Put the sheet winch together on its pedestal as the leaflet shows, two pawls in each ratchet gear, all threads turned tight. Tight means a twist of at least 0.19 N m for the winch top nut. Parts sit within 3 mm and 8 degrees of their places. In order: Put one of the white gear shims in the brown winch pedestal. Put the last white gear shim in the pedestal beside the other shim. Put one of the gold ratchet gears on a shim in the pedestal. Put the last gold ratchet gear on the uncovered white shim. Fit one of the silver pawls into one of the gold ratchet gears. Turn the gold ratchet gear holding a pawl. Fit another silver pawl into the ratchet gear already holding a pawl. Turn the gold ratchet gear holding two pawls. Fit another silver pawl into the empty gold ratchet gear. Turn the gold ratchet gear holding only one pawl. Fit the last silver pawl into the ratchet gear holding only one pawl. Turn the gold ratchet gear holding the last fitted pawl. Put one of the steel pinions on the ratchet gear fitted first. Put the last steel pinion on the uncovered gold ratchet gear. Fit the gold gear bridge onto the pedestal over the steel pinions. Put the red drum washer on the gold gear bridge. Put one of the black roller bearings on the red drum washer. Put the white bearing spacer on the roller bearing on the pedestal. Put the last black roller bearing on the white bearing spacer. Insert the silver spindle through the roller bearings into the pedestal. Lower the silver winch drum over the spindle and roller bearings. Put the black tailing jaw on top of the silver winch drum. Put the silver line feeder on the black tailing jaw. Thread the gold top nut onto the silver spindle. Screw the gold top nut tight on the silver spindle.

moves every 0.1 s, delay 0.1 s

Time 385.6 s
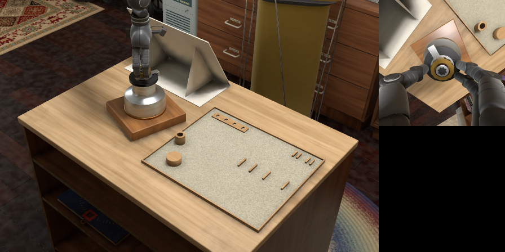C538 R459740633500600500518500402061t500457677i515541678m485541678e414626726

R500500501500453500500
R500501501500453500500e500497502
R500500501500453500500
R501499500500453500500
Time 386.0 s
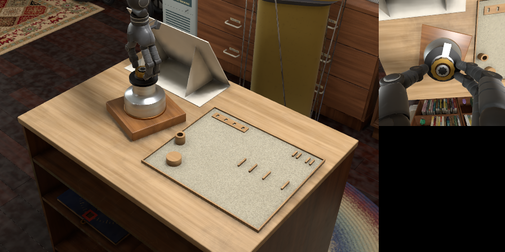C538 R459740633500600500577500436061t500457677i515541678m485541678e414625726

R501499500501452500500e500496500
R501500500501451500500
R501500499500451500500
R501500500500451500500e500497501
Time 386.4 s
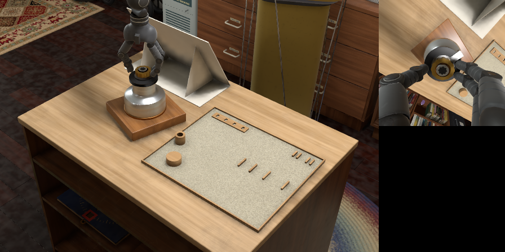C538 R458740633500600500600500504061t500457677i515541678m485541678e414624725

R501500501500451500500
R502499500500452500500
R502500500500452500500e500495501
R501500500500451500500
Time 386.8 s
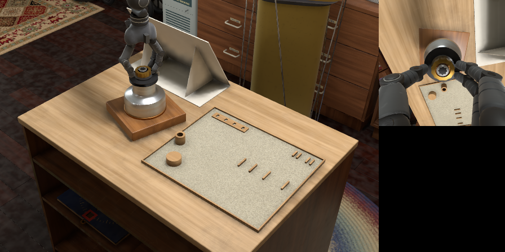C538 R458740633500600500572500569061t500457677i515541678m485541678e414622725

R502500501501451500500
R502500500501451500500e500498499
R502499500500451500500
R502499500500451499500e500494502
